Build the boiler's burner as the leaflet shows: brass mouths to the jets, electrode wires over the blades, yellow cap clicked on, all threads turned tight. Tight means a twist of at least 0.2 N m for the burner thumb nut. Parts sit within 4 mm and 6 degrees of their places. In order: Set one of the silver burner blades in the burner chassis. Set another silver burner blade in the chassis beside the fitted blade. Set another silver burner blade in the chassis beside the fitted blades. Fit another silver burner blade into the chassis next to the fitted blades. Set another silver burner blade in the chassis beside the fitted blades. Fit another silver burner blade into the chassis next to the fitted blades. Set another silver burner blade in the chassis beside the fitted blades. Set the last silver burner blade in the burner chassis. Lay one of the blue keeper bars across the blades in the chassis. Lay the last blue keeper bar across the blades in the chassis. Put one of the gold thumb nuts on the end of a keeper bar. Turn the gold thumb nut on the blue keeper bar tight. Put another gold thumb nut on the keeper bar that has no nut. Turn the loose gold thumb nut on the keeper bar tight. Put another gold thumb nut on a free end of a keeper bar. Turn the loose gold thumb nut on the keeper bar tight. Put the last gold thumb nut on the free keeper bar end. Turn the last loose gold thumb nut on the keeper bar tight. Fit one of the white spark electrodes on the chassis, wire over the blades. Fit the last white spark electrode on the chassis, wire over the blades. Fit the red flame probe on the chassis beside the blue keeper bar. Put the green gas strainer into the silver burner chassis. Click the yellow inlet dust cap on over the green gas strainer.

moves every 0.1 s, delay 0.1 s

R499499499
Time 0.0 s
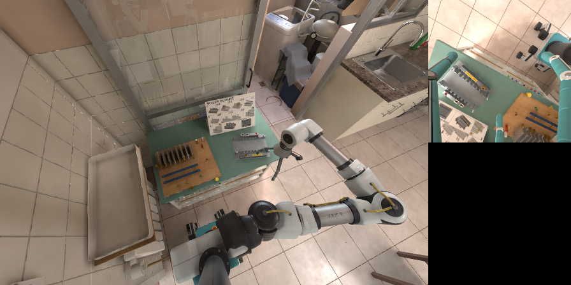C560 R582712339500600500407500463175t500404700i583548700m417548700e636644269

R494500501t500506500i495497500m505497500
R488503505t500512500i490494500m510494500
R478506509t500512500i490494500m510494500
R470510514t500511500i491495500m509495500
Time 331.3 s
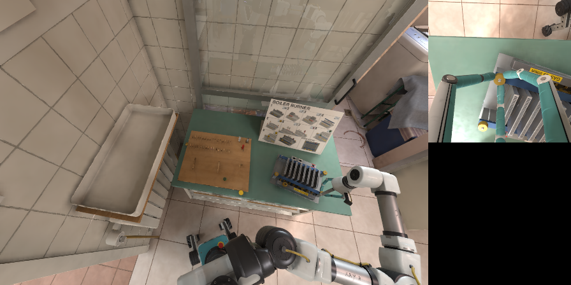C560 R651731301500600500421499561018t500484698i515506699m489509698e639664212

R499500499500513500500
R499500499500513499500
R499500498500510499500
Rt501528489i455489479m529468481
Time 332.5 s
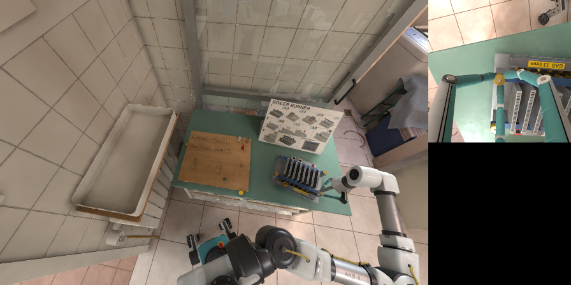C560 R651732302500600500438500578018t500484698i514506699m489509698e639665212

Rt501528489i454492478m527466481
hold
hold
R499500499500504500500
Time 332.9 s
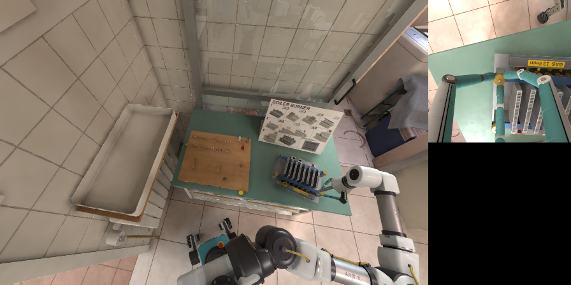C560 R651732302500600500439500579018t500484698i514506699m488508698e639665212

R499500499500507500500
R499500499500509500500
R499500499500509500500t501528489i453492478m528465480e501503504
R499500499500507500500t501528489
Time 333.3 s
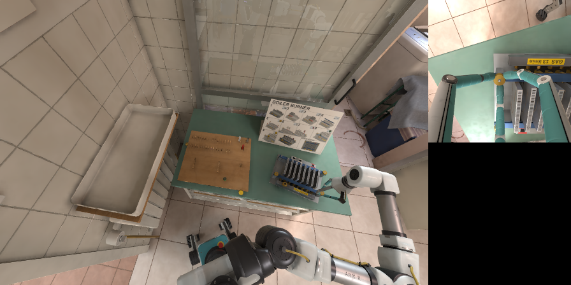C560 R651732302500600500444500583018t500484698i514506699m488508698e639665212

Rt501528489i453493478
Rt501528488m527464480
Rt501528489
Rt501528489
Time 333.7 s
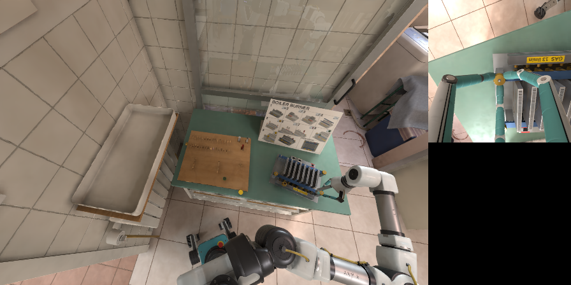C560 R651732302500600500447499585018t500484698i514506699m488508698e638666213

Rt501522492i465488484m526477486
Rt500507497i487498496m508490496
Rt500499500i500501500m499500500
Rt500499500i500502500m498500500
Rt500499500i501502500m498500500
R499500499t500498500i501502500m498500500
Rt500495500i505504500m494502500
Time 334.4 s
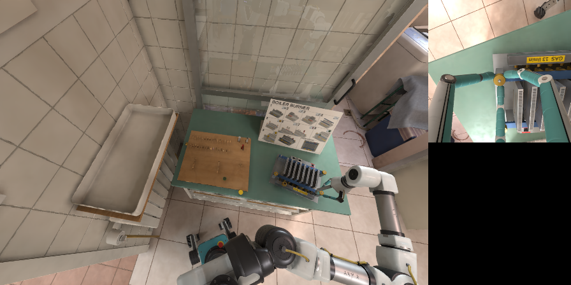C560 R650732302500600500448500585023t500482698i516507699m486511699e638666213

Rt500493501i506506500m492502500
Rt500496501i507506501m494502501
Ri506505501
R499497500i504504501
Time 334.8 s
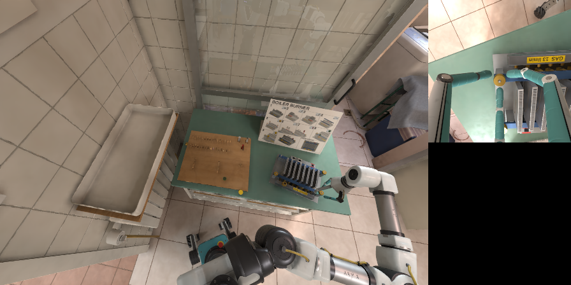C560 R650733302500600500448500586036t500475699i521511699m479512699e638666213

R499489500i504503501
R499480500i502502501
R499473499i498499500
R499472499i497498500
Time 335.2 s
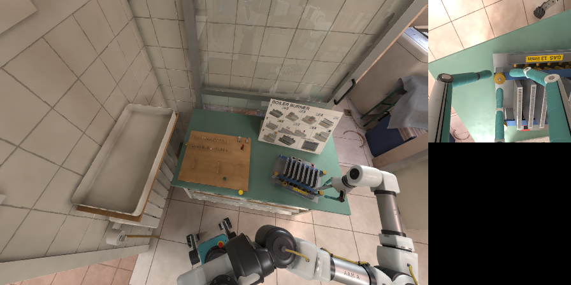C560 R650730302500600500448500586040t500475699i525515700m478513700e638665213

R499479499
hold
Ri499499500
hold
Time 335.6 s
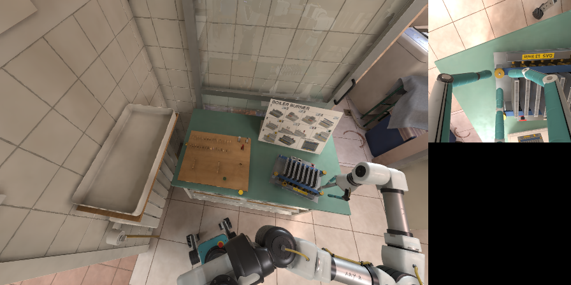C560 R650723302500600500448499586038t500475699i522513700m478513700e639662213

hold
Rt500514500i504502500m497502500
Rt500525492
Rt500525491
Rt500524489i501500500
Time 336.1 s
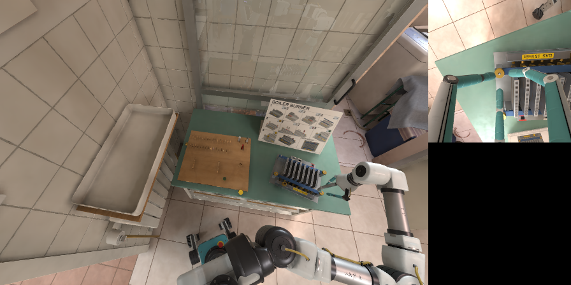C560 R650723302500600500448500586032t500490697i524514700m476514700e639662213

Rt500523488
Rt500522487
Rt500521485
Rt500520484
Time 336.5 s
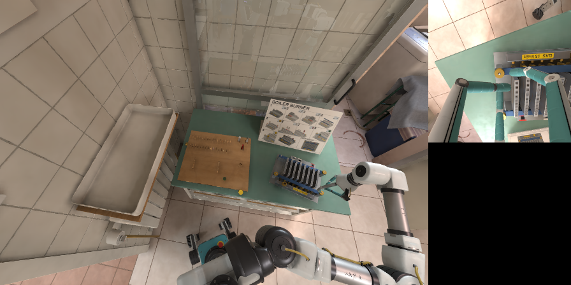C560 R650723302500600500448500586041t500522681i525514700m475515700e639662213

Rt500518484
Rt500515486
Rt500512489
hold
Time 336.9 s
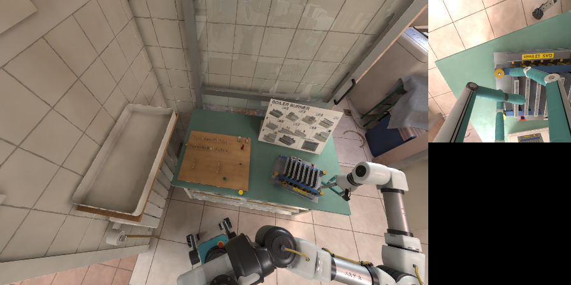C560 R650723302500600500448500586057t500546660i525514700m475515700e639662213

hold
R493490502
R484483506500499500500e503484509
R466480514500497501500e505477516
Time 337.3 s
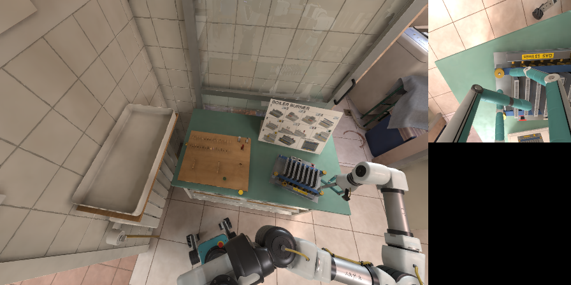C560 R650722302500600500448500586061t500553654i525514700m475515700e639662214

R450484522500495501500e507482523
R436491529500494502500e508492532
R430496532501493502500e508499541
R427499532501492503500e508502544
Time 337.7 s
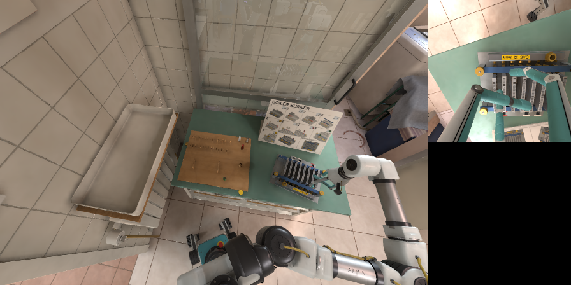C560 R636716309499600500444499583062t500553654i525514700m475515700e641656220

R427498532501492503500e507501549
R427498531501491503500e505500554
R427499531501491503500e502499558
R427499532501490503500e499499561
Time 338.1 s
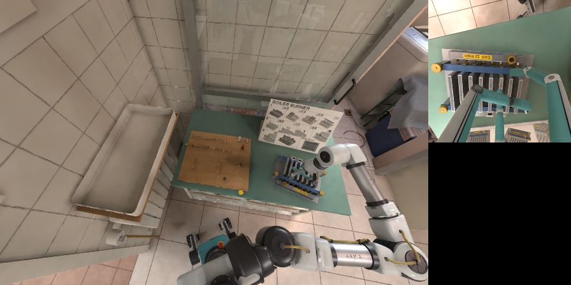C560 R611716320496600501437497577062t500553654i525514700m475515700e644655236

R428499531501490504500e495498563
R428498531502489504500e492499563
R428499530502489504500e487499565
R428498531502489504500e483499565
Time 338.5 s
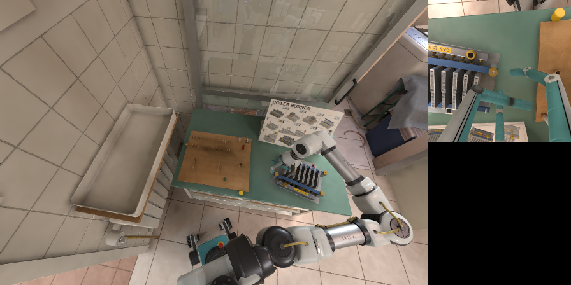C560 R586716330493600501428494569062t500553654i525514700m475515700e643654258

R429499531502489504500
R428499531502489504500
R428499531503489504500
R428498530503489503500
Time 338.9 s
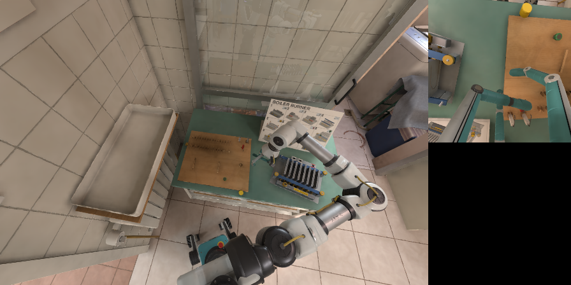C560 R561716342488599501420490559062t500553654i525514700m475515700e635654282

R428498530503489503500
R428499530503489503500e458499555
R428499531503489504500e455498551
R429499531503490504500
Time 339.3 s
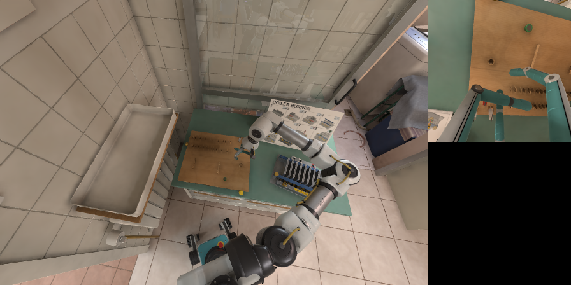C560 R536716352485599502413486547062t500553654i525514700m475515700e622654303

R429498531503490504500
R428499530503490503500
R428499531504490503500
R427499531504491503500
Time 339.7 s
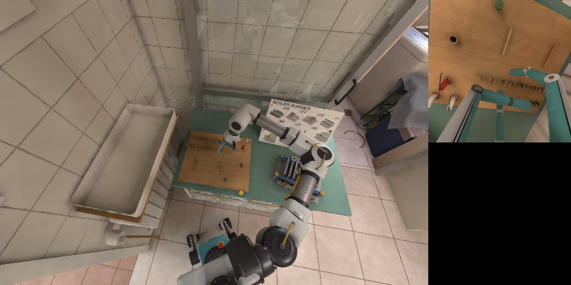C560 R512716364481598502409481536062t500553654i525514700m475515700e604654320

R428499531504492503500
R428499531503492503500
R428500531503493502500
R428506530503493502500e431502518
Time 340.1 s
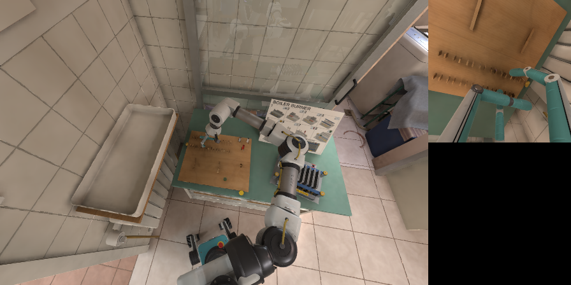C560 R487716375477597503406477525062t500553654i525514700m475515700e582654331

R431515527503494502500
R444532521
R459547514502498501500
R475550507502499501500
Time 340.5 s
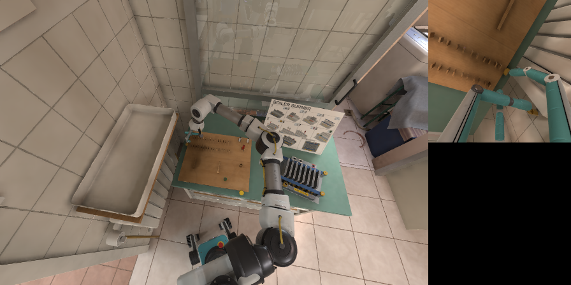C560 R464721385475597503405475518062t500553654i525514700m475515700e558656337

R486541502
R493524500
hold
hold
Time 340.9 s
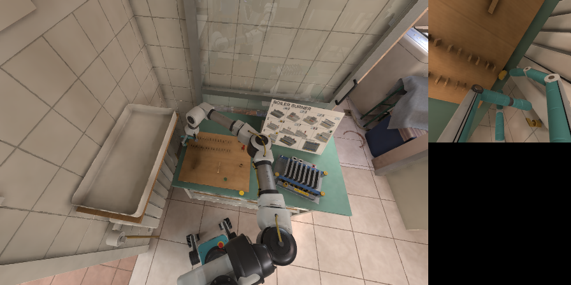C560 R457736387475597504405474516062t500553654i525514700m475515700e552663337

hold
hold
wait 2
R500498497
hold
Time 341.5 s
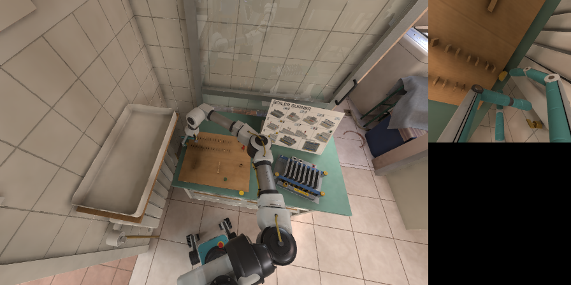C560 R457737387474597504405474516062t500553654i525514700m475515700e551663337

hold
hold
R498504499
R497508500
R496512500
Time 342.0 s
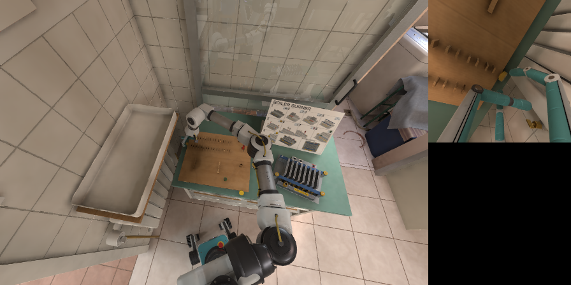C560 R457737387474597504405474516062t500553654i525514700m475515700e552664337

R495512500
R495512499
R495512499
R497508499
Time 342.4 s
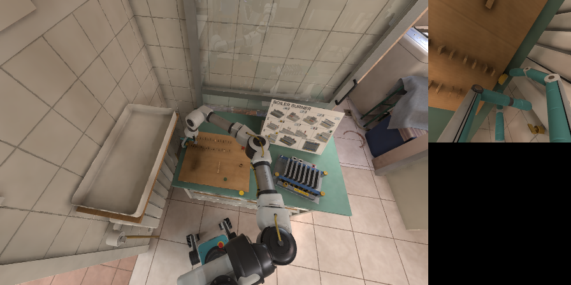C560 R455741387474597504405474516062t500553654i525514700m475515700e550666337

hold
hold
hold
Ri490494500m510494500
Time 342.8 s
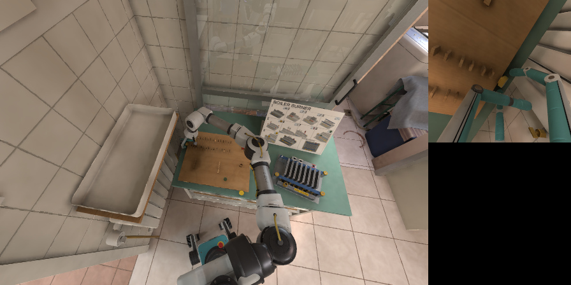C560 R455744387474597504405474516062t500553654i525514700m475515700e549667337

R500499499
hold
hold
Ri495498499m504498499
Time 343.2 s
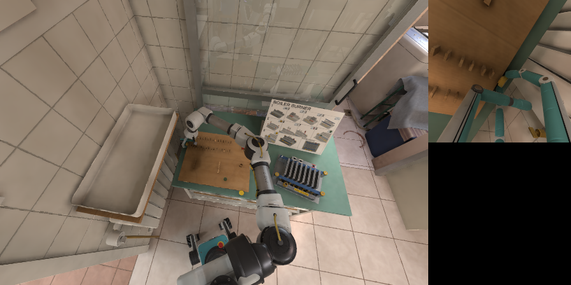C560 R455744387474597504405474516049t500553654i518510700m483510700e549667337

Ri493498498m506497498
Ri491497497m507496497
Ri490497497m508496497
Ri489497496m509496496
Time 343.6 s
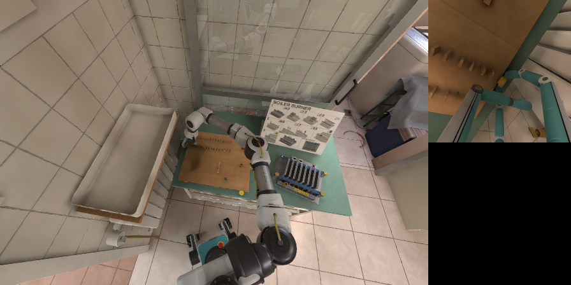C560 R455744387474597504405474516048t500553654i517509700m483509700e549667337

Ri488497496m510496496
hold
hold
hold
R500498499
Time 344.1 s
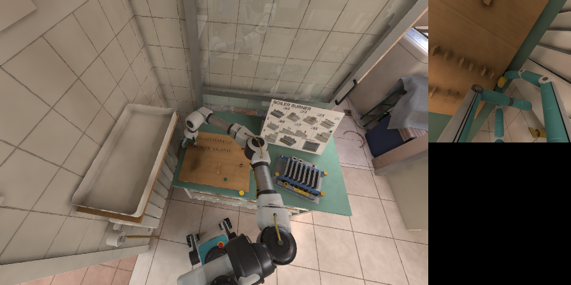C560 R455744387474597504405474516047t500553654i516509699m483508699e549667337

R501491498
R502483497
R508473493501500502500
R514468488501500505500
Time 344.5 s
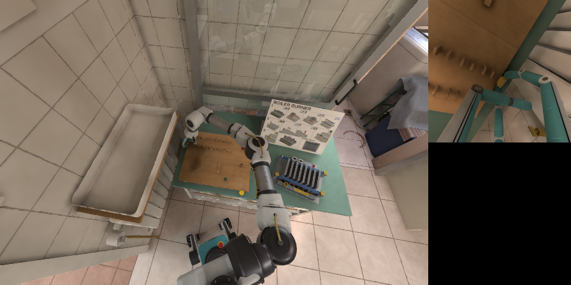C560 R455742387474597504405474516047t500553654i516508699m483507699e550666337

R524471481501500510500
R530479475502499514500
R533489471502499517500
R534495470503500519500
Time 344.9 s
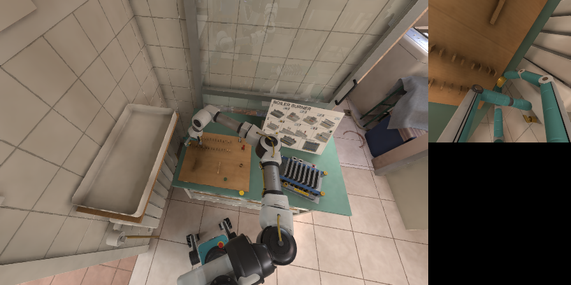C560 R461733382465594506408465516046t500553654i515508699m483506698e566664336

R534499469503500520500
R534502469503500520500
R533505469503500519500
R532509470502500517500
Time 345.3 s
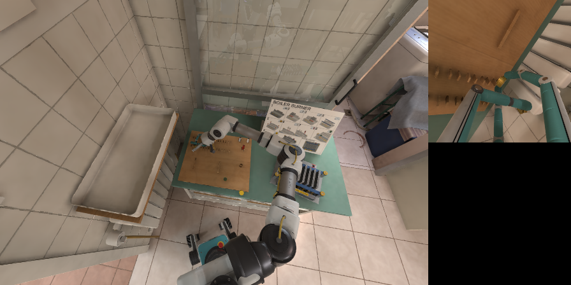C560 R471731372445583510418444514046t500553654i515508699m483506698e591670326

R528519474502500514500
R523526479501499511500
R514529486501499507500
R506525493
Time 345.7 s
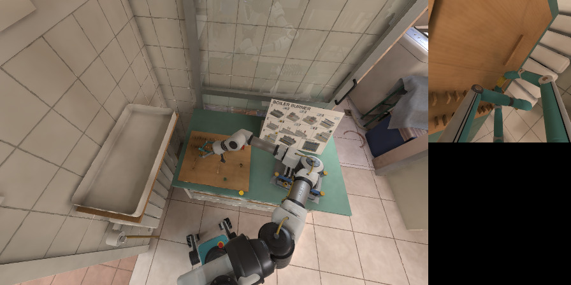C560 R480736364431571512430430512046t500553654i515508699m483506698e608675314

R501515497e502505497
R499507498
hold
hold
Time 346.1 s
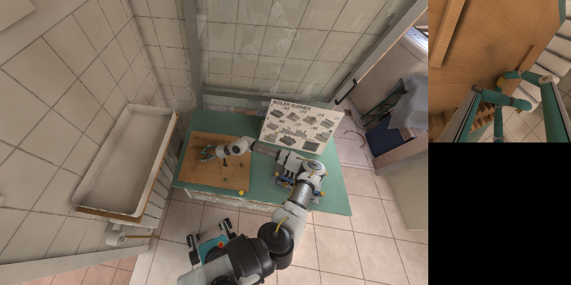C560 R482743362429569512432428511046t500553654i515508699m483506698e611678311

hold
Ri514508500m486508500
Ri513507499m487507499
Ri513507499m487507499
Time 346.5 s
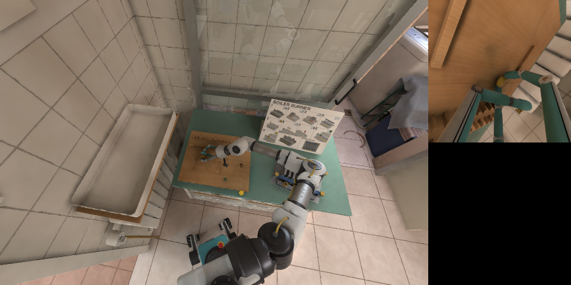C560 R482743362429569512432428511048t500553654i517509699m482507698e611677311

R499499499i505503500m496504500
Ri499500501m502501501
Ri497499502m504500502
Ri496498501m504499501
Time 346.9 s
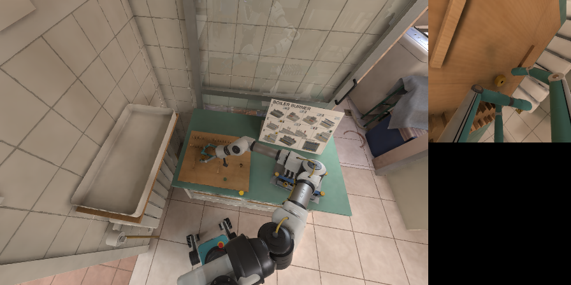C560 R482743362429569512432428511066t500553654i528516699m471515698e610678311

Rm503500501
hold
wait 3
R499497499
R499492499
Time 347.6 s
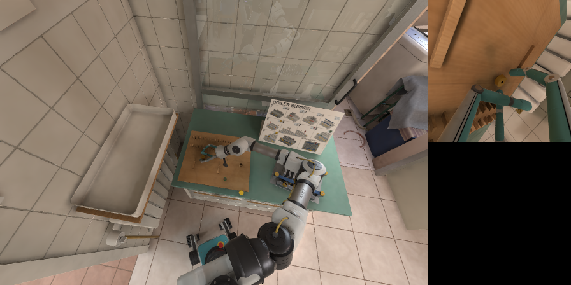C560 R482743362429569512432428511061t500553654i525514700m475514700e610678311

R499486499
R500480498
R500478498
R499483498
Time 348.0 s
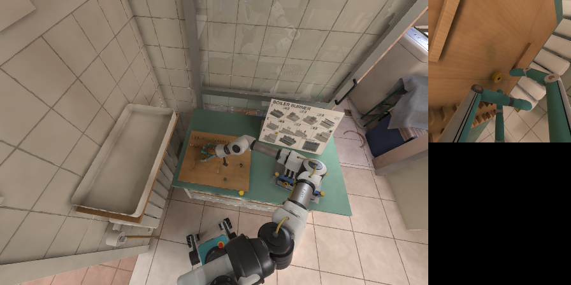C560 R482740362429569512432428511061t500553654i525514700m475514700e611676311

R499490499
hold
hold
hold
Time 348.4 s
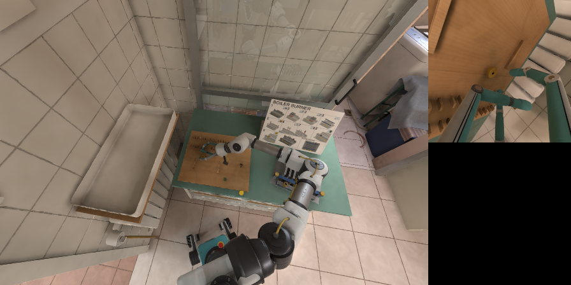C560 R482736362429569512432428511061t500553654i525514700m475514700e611675311

R497497499502496491500t500441541i493496500m507496500
R495496499504491481500t500427544i496498500m504498500
R491493500506485470500i498499500m502499500
R490494501507480462500t500472508
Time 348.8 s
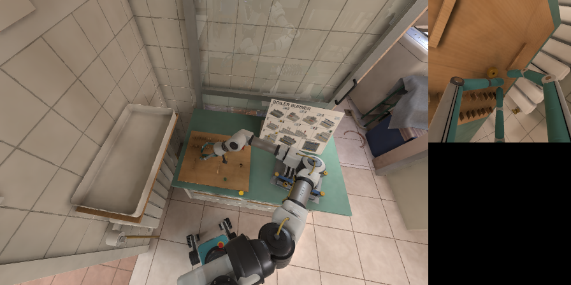C560 R481736362437577510423437505025t500491696i521512700m479512700e608673314

R489493502506476458500e423470548
R489493502503475457500
R491493501500477462500
R493494500499481469500
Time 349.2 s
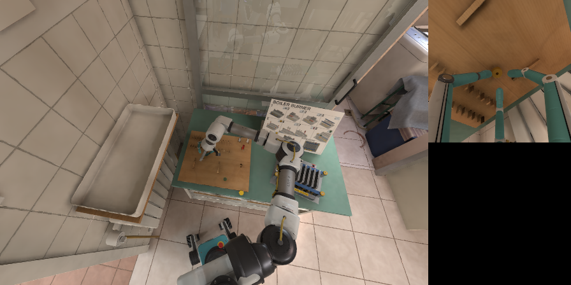C560 R481736362478597503405479478037t500475700i522512700m478513700e585665330

R496496499499488480500
hold
hold
hold
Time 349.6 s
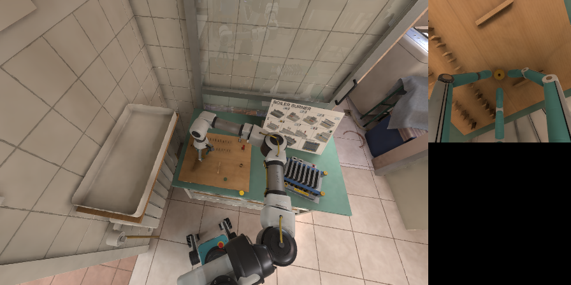C560 R482735362500600500407500465037t500475700i522512700m478513700e567659336

hold
R499504499
R499508499500499501500
R499513499
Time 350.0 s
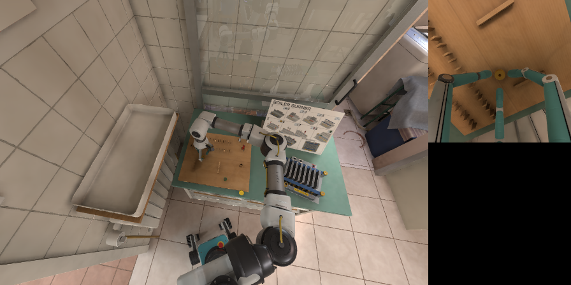C560 R482736362500600500407500465037t500475700i522512700m478513700e567659336

R500513499
R500513498
R500512498
R500508498
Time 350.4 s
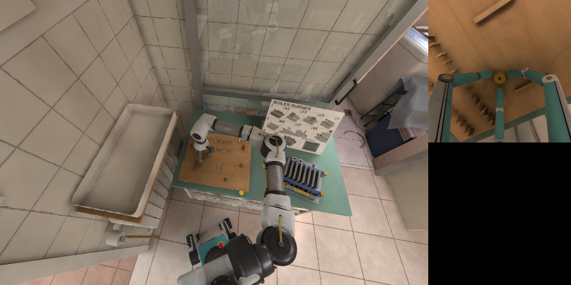C560 R482741362499600500407499464037t500475700i522512700m478513700e567661336

R499504499
hold
hold
hold
Rt500505500i495498500m504498500
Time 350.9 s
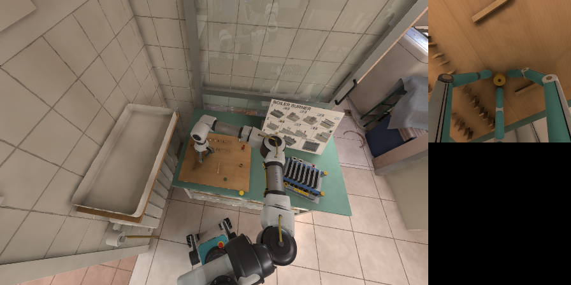C560 R481742362499600500407499464037t500475700i522512700m479512699e566663336

hold
Rt500506500m505497500
Rt500506500i496497500m504497500
Ri496497500m504497500
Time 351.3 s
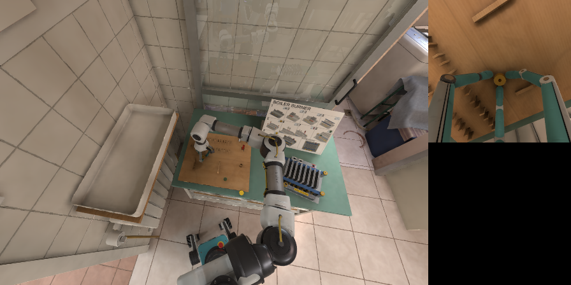C560 R481742363500600500407500464028t500479700i517510700m483510700e566663336

R499500498t500503499i498499499m502499499
Rt500508497i491495497m509495497
Rt500514495i484491493m517491493
Rt500517494i479488492m521489492
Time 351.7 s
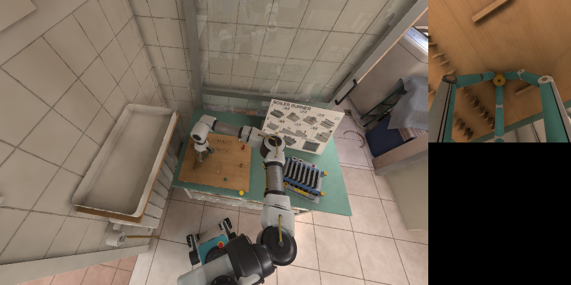C560 R481742362500600500407500464021t500483699i514508699m486508699e566663336

hold
R500497499t500515495m520489492
R500495499
R500491499m520488492
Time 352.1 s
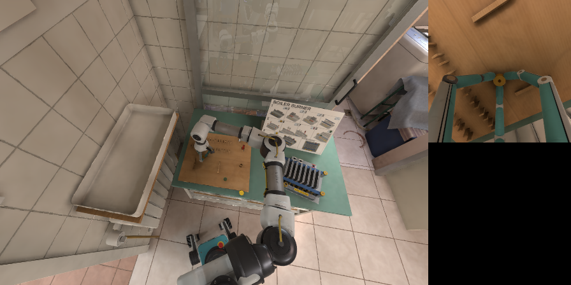C560 R482742362499600500407499464019t500484698i513508699m486508699e567663335

R499487499
R499481499
R499473499
R502460499
